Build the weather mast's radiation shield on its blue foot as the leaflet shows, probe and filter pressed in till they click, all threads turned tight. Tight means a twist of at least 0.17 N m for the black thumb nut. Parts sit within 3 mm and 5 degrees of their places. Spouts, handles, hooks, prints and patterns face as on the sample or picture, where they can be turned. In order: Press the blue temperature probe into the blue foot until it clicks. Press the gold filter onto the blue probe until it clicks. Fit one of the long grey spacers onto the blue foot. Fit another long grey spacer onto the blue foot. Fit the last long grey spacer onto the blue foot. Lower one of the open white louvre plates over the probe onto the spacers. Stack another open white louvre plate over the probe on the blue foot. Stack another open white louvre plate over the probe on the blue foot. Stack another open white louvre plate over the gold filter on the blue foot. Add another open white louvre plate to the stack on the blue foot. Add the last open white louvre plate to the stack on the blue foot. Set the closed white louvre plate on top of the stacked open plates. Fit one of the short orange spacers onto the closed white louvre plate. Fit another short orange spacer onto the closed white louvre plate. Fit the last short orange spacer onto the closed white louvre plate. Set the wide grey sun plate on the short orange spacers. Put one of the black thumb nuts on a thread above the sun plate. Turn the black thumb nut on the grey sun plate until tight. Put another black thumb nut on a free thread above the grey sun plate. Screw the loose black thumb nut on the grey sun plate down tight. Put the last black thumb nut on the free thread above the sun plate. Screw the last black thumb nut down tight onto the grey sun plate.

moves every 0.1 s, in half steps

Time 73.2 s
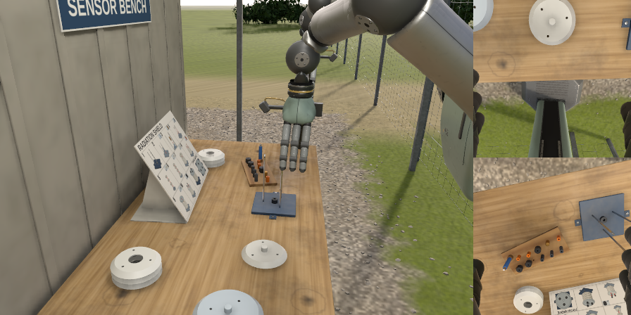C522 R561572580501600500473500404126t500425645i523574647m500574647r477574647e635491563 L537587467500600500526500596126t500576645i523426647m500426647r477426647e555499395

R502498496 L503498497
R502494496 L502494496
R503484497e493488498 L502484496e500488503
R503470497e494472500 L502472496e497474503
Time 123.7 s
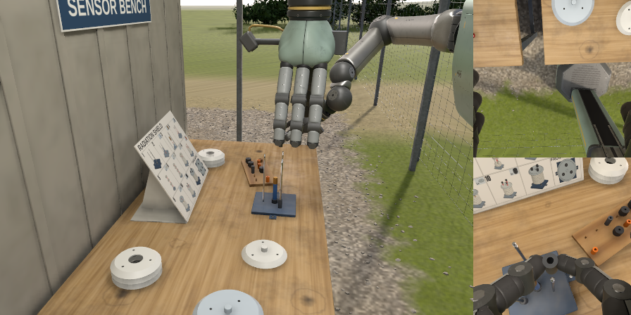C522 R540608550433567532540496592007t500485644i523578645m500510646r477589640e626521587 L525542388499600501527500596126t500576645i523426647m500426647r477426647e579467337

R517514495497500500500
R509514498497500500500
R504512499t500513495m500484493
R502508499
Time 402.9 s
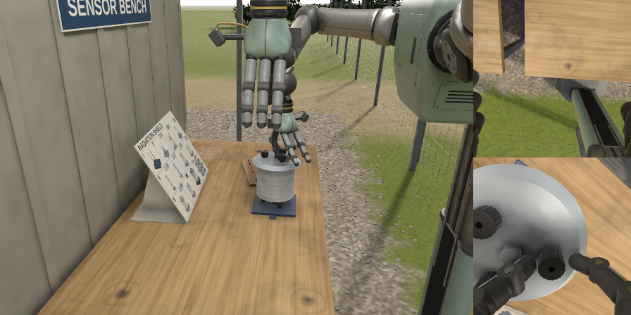C522 R537615533503600497561496421030t500476645i523599633m500523646r477598633e563513597 L512542410499600501516500599126t500576645i523426647m500426647r477426647e572467365

R501500502500396500500i500502498r500502498
R501498502500398500500r500505496
R503498500501398502500e487482482
R503498500500398503500
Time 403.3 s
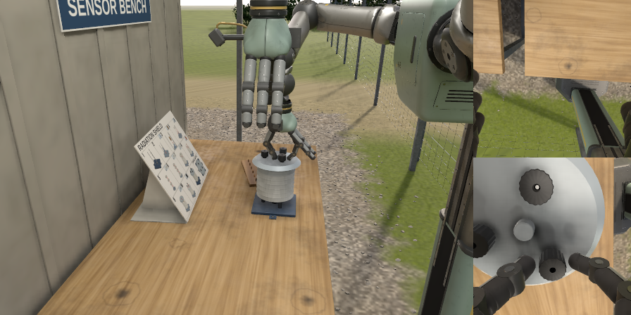C522 R537615533504600500599496486030t500475645i523598633m500523646r477600631e561509594 L512542410499600501516500599126t500576645i523426647m500426647r477426647e572466365

R502498499498396501500i500503498
R503500500500396500500r500502498e487480477
R502498499501402502500t500502500i500505496m500499500
R503498500501428502500t500505500m500496500
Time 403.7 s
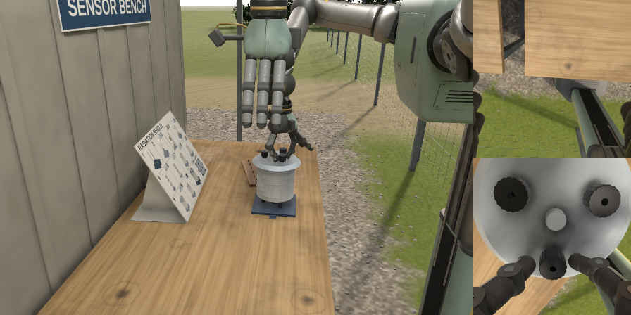C522 R537615533504600503583495556029t500476645i523601630m500523646r477601631e558505590 L512542410499600501516500599126t500576645i523426647m500426647r477426647e572467365

R503498500500462500500t500505500
R504500502500502500500t500505500m500496500
R503500503500536500500t500505500m500496500
R503498503498570501500t500504499m500494499
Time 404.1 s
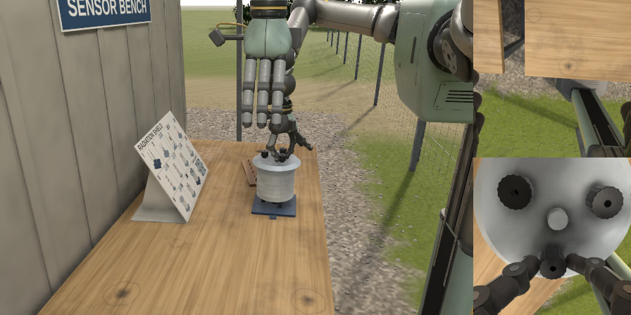C522 R537615533504600502588495548022t500480645i523601630m500520647r477600631e558505590 L512542410499600501516499599126t500576645i523426647m500426647r477426647e572466365

R503498503500594500500t500514495i500499501m500480492r500499500e508516515
R503498503499604498500t500522489i500496504m500467483r500496503
R503498503499606498500t500525487i500493506m500464479r500494505
R503498503500608500500t500526487i500492506m500464480r500495504e510516518
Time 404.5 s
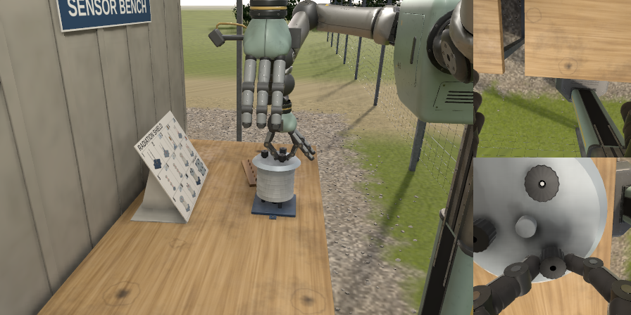C522 R537615533504600498596495472018t500482644i523597634m500518646r477593637e561509594 L512542410499600501516499599126t500576645i523426647m500426647r477426647e572467365

R505496503500606500500i500494505r500496503
R505496503500606500500i500494504
R505496503499608498500i500494504r500497502e509514511
R507496502499608498500
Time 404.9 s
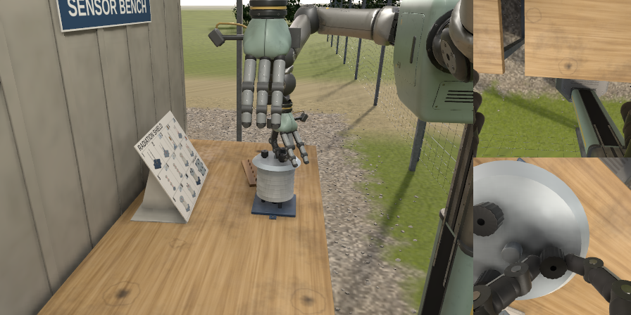C522 R537615533502600496547495412018t500482644i523589640m500518646r477590639e563513597 L512542410499600501516500599126t500576645i523426647m500426647r477426647e572466365

R506496500500606500500i500495503
R506496500500608500500i500496502r500499501
R507496499500606500500e504512505 Le494500505
R506496498499606498500i500497502
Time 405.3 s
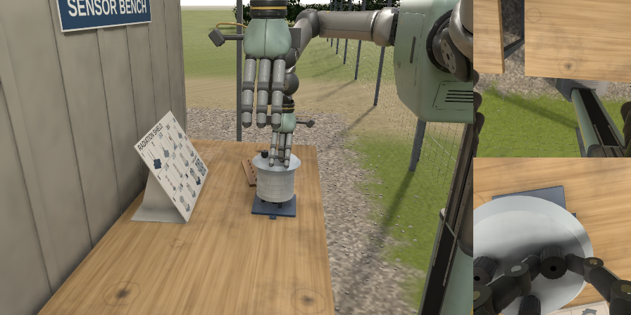C522 R537615533498600496469496405018t500482644i523585642m500518646r477589640e564516599 L512542410499600501516500599126t500576645i523426647m500426647r477426647e572467365

R506496498499608498500i500496502
R505496496500606500500e493496495
R505496496500602500500t500519492i500499500m500471486e491482489
R503496497498576501500t500507498i500502499m500489497
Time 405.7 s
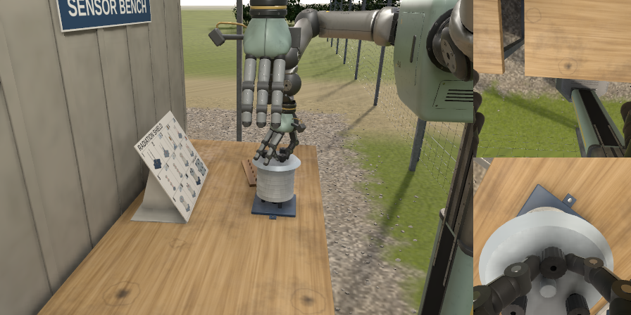C522 R537615533496600498412496453018t500482644i523582644m500518646r477587641e564516598 L512542410499600501516500599126t500576645i523426647m500426647r477426647e572466365

R503496497498550501500t500499500i500503499m500500501
R503496497500524500500m500501500
Rt500499499
R502498499500500500500m500500499
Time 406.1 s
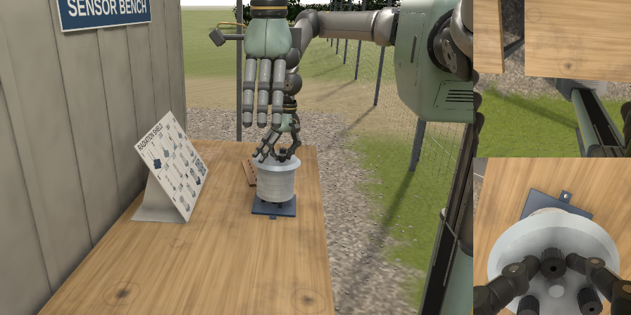C522 R537615533496600499406496467023t500479645i523584643m500520647r477587641e563516598 L512542410499600501516500599126t500576645i523426647m500426647r477426647e572466365

Rt500498499m500502499
Rt500497500m500503499
R503498500500494500500t500497500
R503498500500466500500i500501499m500501500e499488498
R501500502500432500500i500508495r500506495
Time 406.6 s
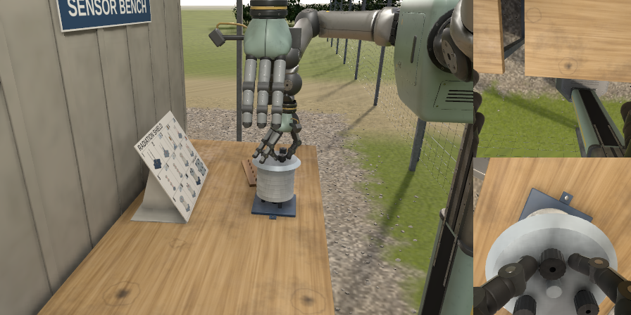C522 R537615533496600498410496457028t500477644i523584643m500523646r477587641e563515598 L512542410499600501516500599126t500576645i523426647m500426647r477426647e572467365

R503498503501406502500i500510494m500501501r500509493
R503498503501390502500t500499501i500510493r500507495
R503498503500382500500r500513490e500482500
R501500502500382500500i500505496
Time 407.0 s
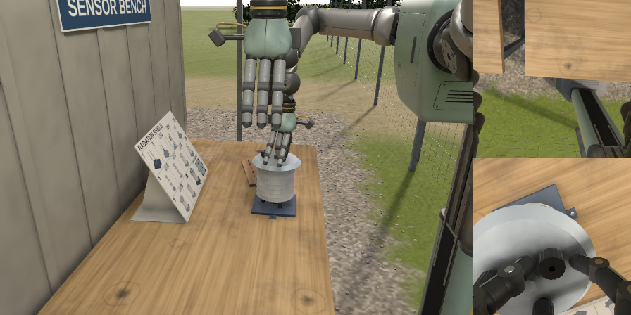C522 R537615533498600496467496406030t500475645i523593638m500524647r477593637e564513598 L512542410499600501516500599126t500576645i523426647m500426647r477426647e572467365

R501500502500382500500r500508493
R501498502501380502500i500511491r500504496e491484487
R501498502500380503500r500502498
R501500502500382500500t500499500i500507494r500502498e488478484
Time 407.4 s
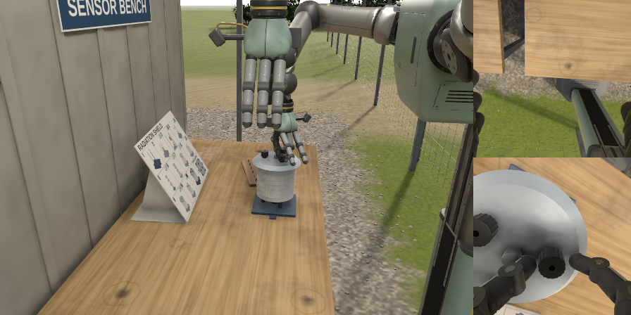C522 R537615533502600496552496414030t500476645i523600632m500524647r477601630e563509596 L512542410499600501516500599126t500576645i523426647m500426647r477426647e572467365

R503500500500382500500
R500498500501380502500
R503498500501382502500e485478474
R502498499500382500500
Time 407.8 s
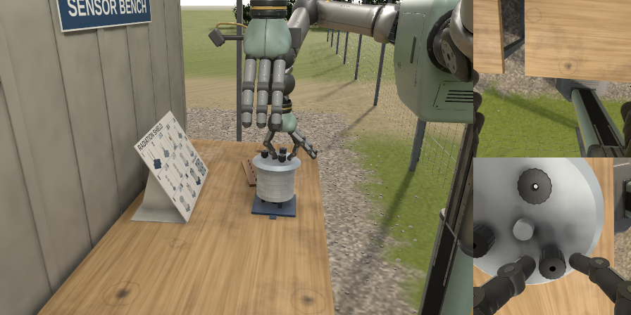C522 R537615533504600500599496486031t500475645i523603629m500524647r477602629e560504592 L512542410499600501516500599126t500576645i523426647m500426647r477426647e572467365

R502498499500380500500
R503500500498386501500t500502500m500498500e490478477
R503498500498418501500t500506500m500495500
R503498500501458502500m500495500
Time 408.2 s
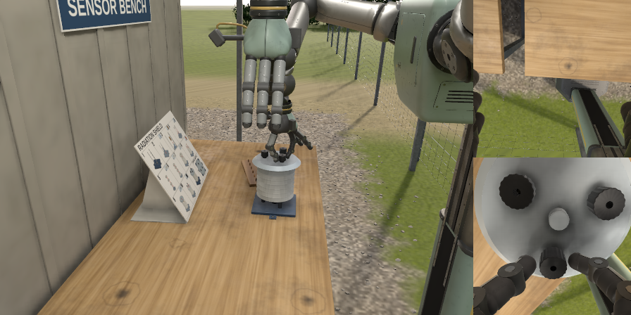C522 R537615533504600502580495559028t500476645i523603629m500522647r477602629e558500587 L512542410499600501516499599126t500576645i523426647m500426647r477426647e572467365

R504500502501500502500t500505500m500495500
R503500503500536500500t500506500m500499500
R503498503499570498500t500507497i500499501m500489496r500499501
R503498503499594498500t500516493i500497503m500475489r500496504
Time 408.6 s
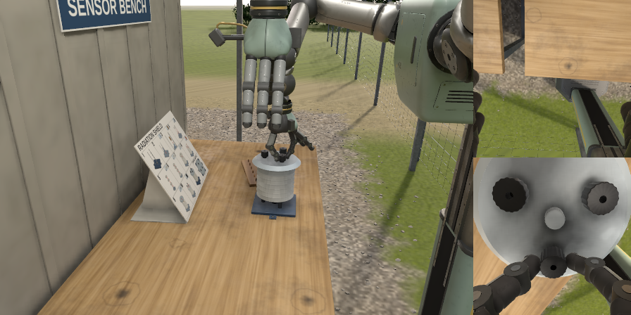C522 R537615533505600502592495540021t500481645i523602629m500520647r477602629e558501589 L512542410499600501516499599126t500576645i523426647m500426647r477426647e572467365

R503500503500604500500t500524488i500493506m500463480r500494505e507520517
R504498502500606500500t500524488i500492506m500464480r500494505
R504498502500608500500t500525488i500493506m500463480r500494505
R504498502500606500500i500494505r500494505e510518518
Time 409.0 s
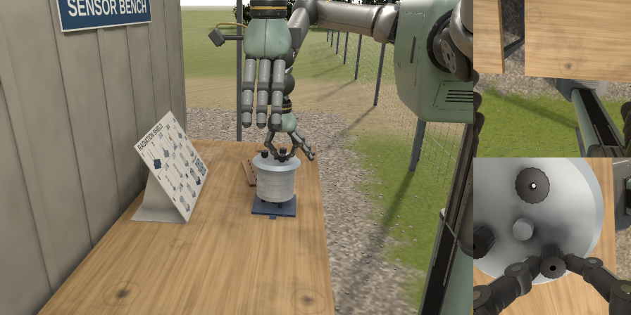C522 R537615533504600498593495463017t500482644i523595636m500517646r477596635e560506593 L512542410499600501516499599126t500576645i523426647m500426647r477426647e572466365

R504498502500608500500i500493504r500493505
R506498500499608498500
R506498500499606498500e508514512
R506498500500606500500i500502499r500496502
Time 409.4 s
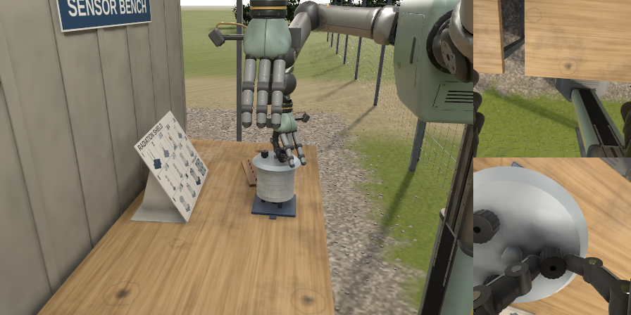C522 R537615533502600496538495407017t500482644i523584643m500517646r477589640e563510596 L512542410499600501516500599126t500576645i523426647m500426647r477426647e572467365

R506498500500606500500r500495503
R504498499500608500500
R504498499499608498500r500495503e501514502
R506496498497608500500
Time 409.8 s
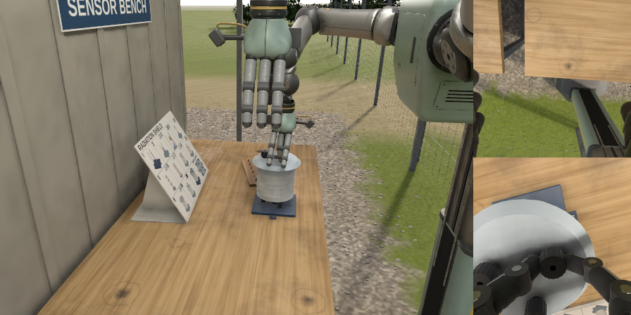C522 R537615533498600496459496409017t500482644i523588641m500517646r477584643e564513598 L512542410499600501516500599126t500576645i523426647m500426647r477426647e572467365

R503496497498606501500
R503498497500602500500t500519491m500471486r500499500e493508492
R503498497500578500500t500507498m500490497r500501499
R503498497500552500500t500499500m500500501
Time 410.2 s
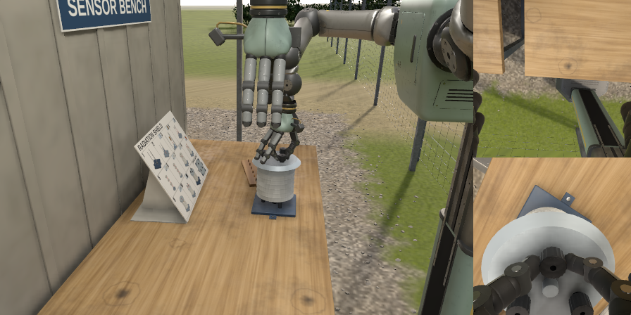C522 R537615533496600499410496457018t500482645i523589640m500518646r477582644e563515598 L512542410499600501516500599126t500576645i523426647m500426647r477426647e572466365

R503498497500524500500m500501500
R502498499t500499500r500501500
R502498499m500500499
Rt500498499m500502499
Rt500496499m500504499
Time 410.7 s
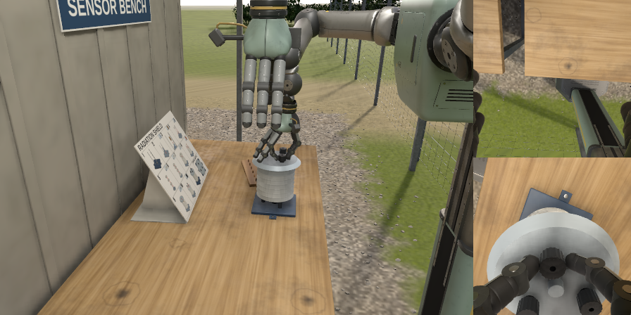C522 R537615533496600499406496467023t500479645i523589640m500520646r477584643e563516597 L512542410499600501516500599126t500576645i523426647m500426647r477426647e572466365

R503498500500498500500
R503498500500472500500t500497500m500502500
R501498502500438500500i500507495r500509494
R503500503500408500500i500506496m500500501r500514491e503488503
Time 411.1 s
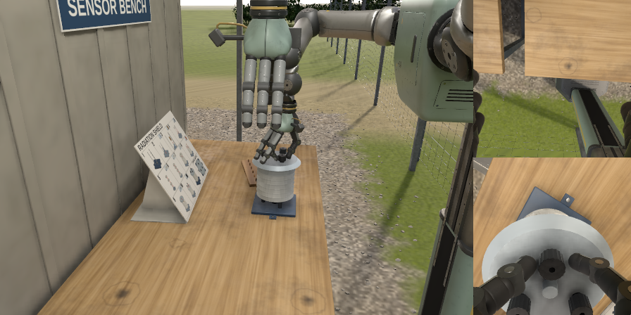C522 R537615532496600498415496447029t500476644i523590640m500523646r477585642e563516598 L512542410499600501516499599126t500576645i523426647m500426647r477426647e572466364

R503500503500392500500i500510492r500514490
R503498503498386501500i500508493r500510492
R501498502500382503500i500506495r500507494e498484494
R501500502501382502500i500505495r500505496
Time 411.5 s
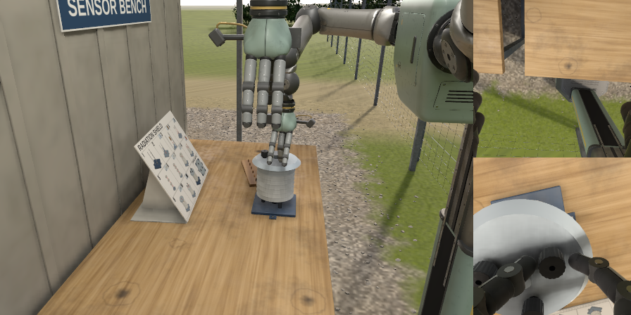C522 R537615533499600495484495401030t500476644i523599632m500523647r477599632e564512598 L512542410499600501516500599126t500576645i523426647m500426647r477426647e572467365

R501498502501382502500
R503498500500380500500e490480485
R501498502500382500500i500502499
R501498502501382502500
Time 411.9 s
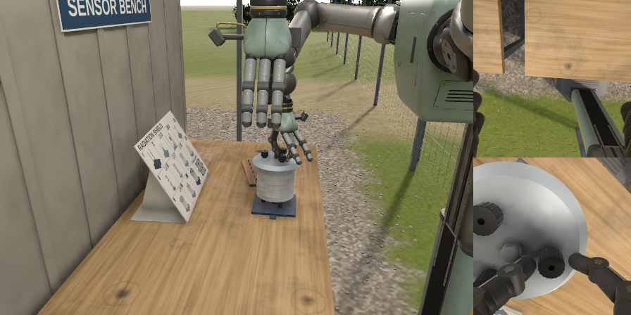C522 R537615533503600496565495425030t500476644i523602629m500523647r477602629e562508595 L512542410499600501516500599126t500576645i523426647m500426647r477426647e572466365

R503500500501380502500e486480478
R502498499500382500500
R502498499500380500500e486476475
R502498499500384503500
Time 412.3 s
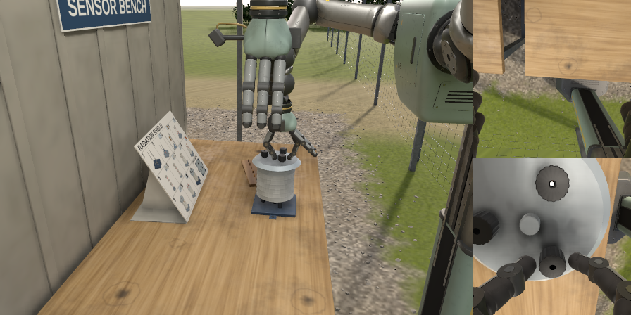C522 R537615533505600500600495504030t500476644i523603629m500523647r477602629e559503590 L512542410499600501516500599126t500576645i523426647m500426647r477426647e572467365

R503500500500386503500m500499500
R504500502500412500500t500503501m500495500e491482481
R503498500500450500500t500504501
R501498502500492500500m500495500
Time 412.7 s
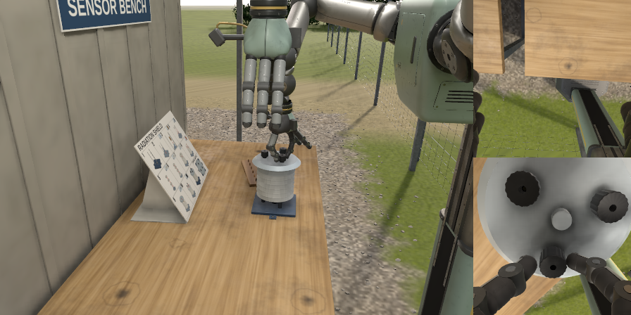C522 R537615533504600503577495563025t500477645i523603629m500521647r477602629e558500587 L512542410499600501516500599126t500576645i523426647m500426647r477426647e572467365

R503500503500528500500t500505500m500499500
R503500503500564500500t500506500
R501498502500592500500t500508497i500499501m500487495
R503498503500604500500t500516493i500496503m500473488r500497503e509520519
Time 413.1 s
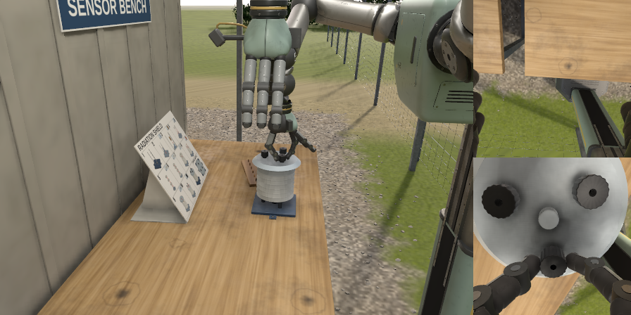C522 R537615533505600501596495526021t500481645i523603629m500520647r477602629e559503589 L512542410499600501516499599126t500576645i523426647m500426647r477426647e572467365

R505498503500608500500t500524488i500493506m500461478r500493506
R504498502500606500500t500524488r500492506
R504498502499608498500t500525488i500494505m500463479r500493506e510518518
R504498502499604498500i500494505r500494505
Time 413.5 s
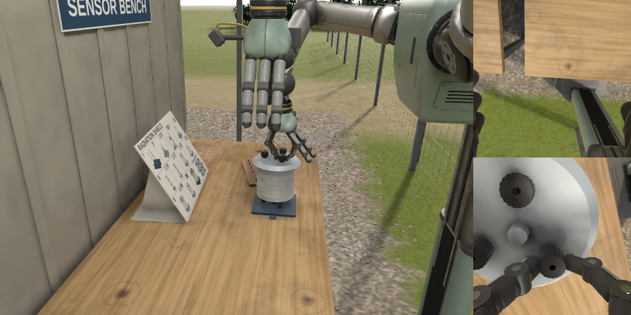C522 R537615533504600498585495448017t500482645i523596635m500517646r477595636e561507594 L512542410499600501516499599126t500576645i523426647m500426647r477426647e572467365

R506498500500606500500i500494505r500493504
R506496500500608500500e508514512
R506498500499606498500
R506498500499608498500i500498501r500502499
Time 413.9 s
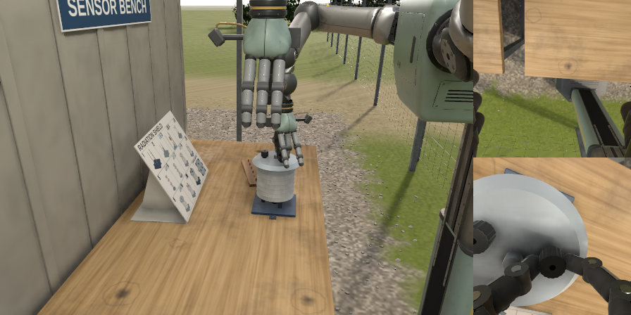C522 R537615533501600496522496403017t500482645i523590639m500517646r477584643e563511597 L512542410499600501516500599126t500576645i523426647m500426647r477426647e572466365

R506496500500606500500i500497502
R506498498500608500500e501510504
R506498498500608500500i500497502
R506496498497606500500
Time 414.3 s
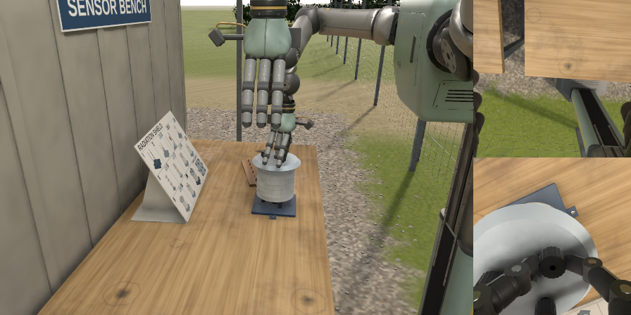C522 R537615533497600497445496417017t500482645i523587641m500517646r477588641e564514598 L512542410499600501516500599126t500576645i523426647m500426647r477426647e572466365

R505496496497604500500t500522490i500499500m500468483
R503498497500582500500t500509497i500501499m500485495e493506492
R503496497500556500500t500499500m500499500
R503496497500528500500m500501500
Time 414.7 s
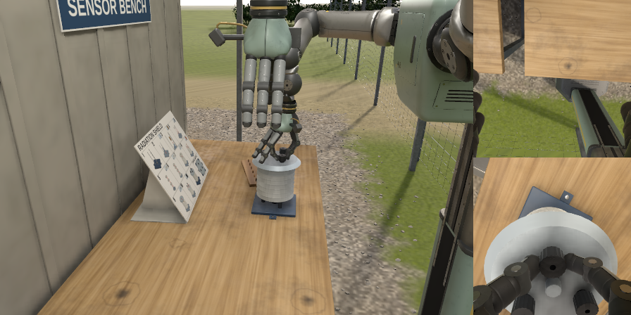C522 R537615533496600499407496464019t500481645i523587641m500518647r477589640e563516598 L512542410499600501516500599126t500576645i523426647m500426647r477426647e572467365

R503498497t500499500i500501500
Rm500500499
Rt500498499m500501499
Rt500495499i500502498m500504499r500503498
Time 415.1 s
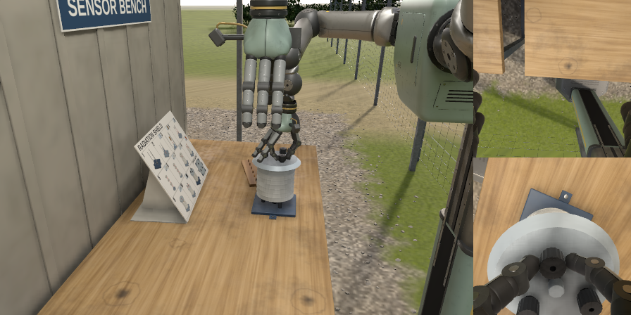C522 R537615533496600499406496467023t500479645i523588641m500520646r477589640e563516598 L512542410499600501516500599126t500576645i523426647m500426647r477426647e572466365

Rt500495500i500508494m500504500r500506496
R503498500500476500500i500509493
R501498502500440500500t500498500r500510492
R503500503500412500500i500506495e503490503
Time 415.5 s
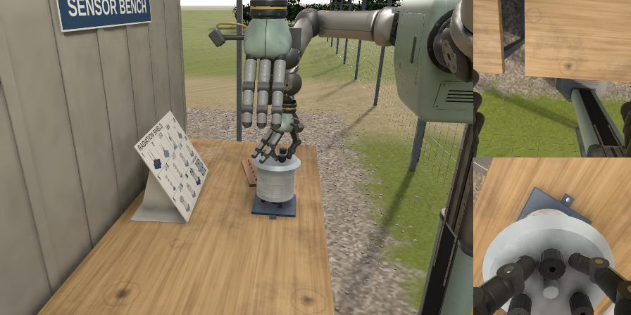C522 R537615532496600498415496448031t500475645i523592638m500523646r477594637e564516598 L512542410499600501516499599126t500576645i523426647m500426647r477426647e572466365

R503500503501394502500i500511491
R503498503500382503500i500511491r500506494e500482497
R501498502498382501500r500504496
R501500502500382500500i500504496
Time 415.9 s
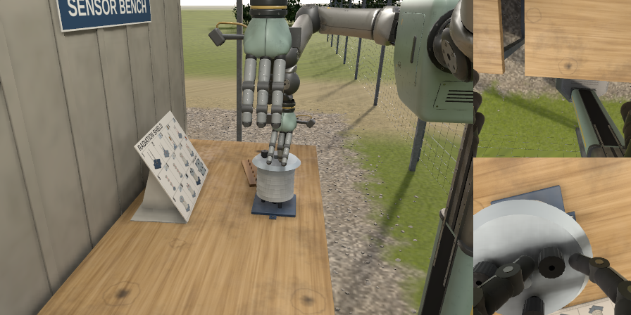C522 R537615533499600495482495402031t500474645i523601630m500523646r477598633e564512598 L512542410499600501516500599126t500576645i523426647m500426647r477426647e572466365

R501500502501384502500r500504496
R503498500501384502500r500504496e488478484
R501498502501380502500t500500501i500501499
R500498500500380500500
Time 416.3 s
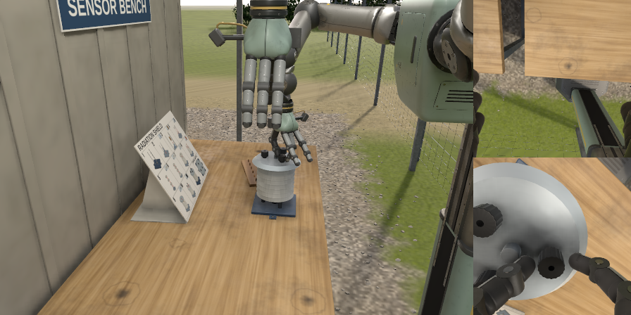C522 R537615533503600497564496424031t500475644i523602629m500523646r477598634e562508595 L512542410499600501516500599126t500576645i523426647m500426647r477426647e572467365

R501500502500382500500e487480479
R503498500501380502500r500504496
R503498500501382502500
R502498499500382500500e486478475
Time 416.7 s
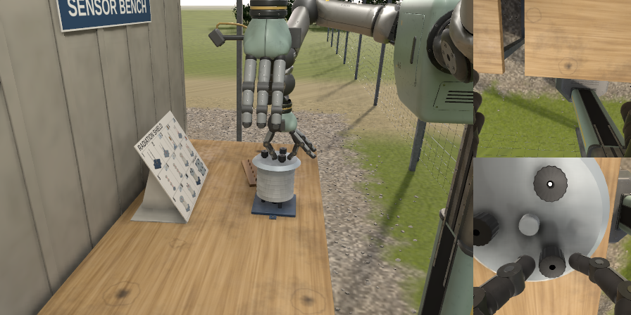C522 R537615533505600500600495503031t500475645i523603629m500523646r477597634e559504591 L512542410499600501516500599126t500576645i523426647m500426647r477426647e572467365

R502500499500386500500t500501500r500505495
R503500500498412501500t500505500m500496500
R504500502498446501500t500506500
R504498502500488500500t500506500m500495500
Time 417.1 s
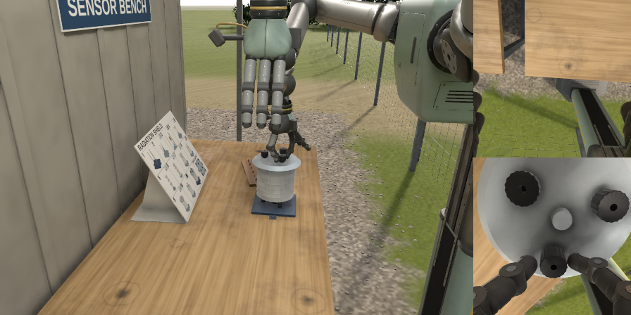C522 R537615533504600502578495563025t500478645i523603629m500521646r477598633e558501588 L512542409499600501516499599126t500576645i523426647m500426647r477426647e572467365

R503498500500524500500t500506500m500495500e499500498
R501498502500562500500t500501500m500499500
R503498503500590500500t500508497i500498502m500489496r500504497
R503500503500604500500t500517492i500495504m500475488r500501499
